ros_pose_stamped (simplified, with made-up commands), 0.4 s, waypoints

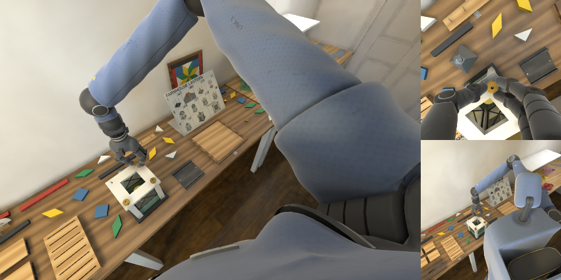R 671 108 208, 0 0 -100, -29 -96 0, 12, tips 0 -18 175, 15 17 177, -15 16 177. Base. Camera 129 -33 901, 58 -26 -77, -40 -91 0
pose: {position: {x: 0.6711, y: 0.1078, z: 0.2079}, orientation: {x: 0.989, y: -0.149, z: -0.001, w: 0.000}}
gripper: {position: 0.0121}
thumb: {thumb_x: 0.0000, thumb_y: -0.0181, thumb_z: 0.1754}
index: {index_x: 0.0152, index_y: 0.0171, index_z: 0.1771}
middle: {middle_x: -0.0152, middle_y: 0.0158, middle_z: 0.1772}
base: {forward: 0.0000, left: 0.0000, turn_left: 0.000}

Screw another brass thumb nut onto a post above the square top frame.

pose: {position: {x: 0.6730, y: 0.1054, z: 0.2081}, orientation: {x: 0.847, y: -0.532, z: 0.001, w: 0.000}}
gripper: {position: 0.0000}
thumb: {thumb_x: 0.0000, thumb_y: -0.0006, thumb_z: 0.1674}
index: {index_x: 0.0152, index_y: 0.0046, index_z: 0.1720}
middle: {middle_x: -0.0152, middle_y: 0.0033, middle_z: 0.1722}
